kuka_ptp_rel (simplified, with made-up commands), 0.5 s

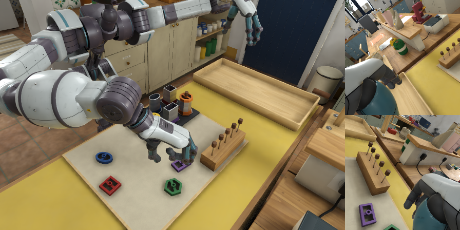R joints 131 48 -82 83 98 -63 -9, 895 -227 122, 2 4 -100, 73 68 4, 41, tips 21 16 148, 22 101 149, 9 54 93. L joints 149 67 -76 114 86 -91 44, 674 323 296, 0 0 -100, -100 4 0, 119, tips 21 14 152, 30 -130 154, 6 -130 154. Torso joints 269. Camera 1202 -523 651, -56 52 -64, 66 75 4

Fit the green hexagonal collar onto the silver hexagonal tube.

R: PTP_REL {A1 -3.87, A2 -0.65, A3 -1.62, A4 -1.97, A5 -2.44, A6 4.51, A7 0.21}
